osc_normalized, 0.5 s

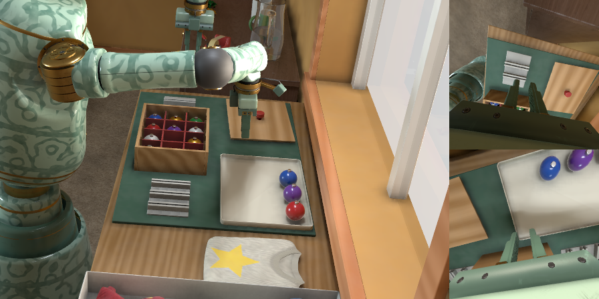R 564 -136 882, 6 -2 -100, -28 -96 0, 23. L 510 239 958, 0 0 -100, 96 -28 0, 20. Base. Camera -31 -1631 1768, 29 81 -51, 95 -29 9

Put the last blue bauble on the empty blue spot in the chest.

[0.417, -0.538, -0.011, 0.025, 0.068, 0.000, 0.57, 0.000, 0.000, 0.000, 0.000, 0.000, 0.000, 0.63, 0.000, 0.000, 0.000]
